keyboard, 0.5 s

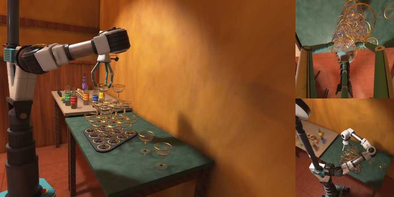R -269 190 1239, 0 100 0, -7 0 -100, 79, tips 0 -47 199, 40 23 199, -40 23 199. Base. Camera 534, 1 20 98, 100 -7 0

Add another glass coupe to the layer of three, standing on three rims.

> d1 r15 z14 thumb 0 -17 1 index 22 12 2 middle -21 14 2
